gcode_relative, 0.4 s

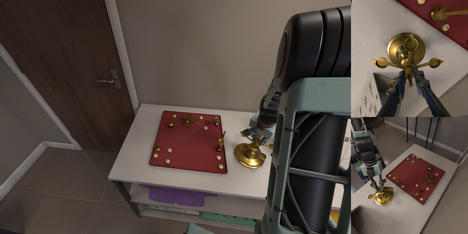R 551 -38 144, 29 -18 -94, 52 86 0, 23. Camera -3 166 727, 66 27 -70, 38 -93 0

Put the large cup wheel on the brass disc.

G91 G1 X0.6 Y-0.2 Z-18.5 A0.0 B0.0 C0.0 S1.4
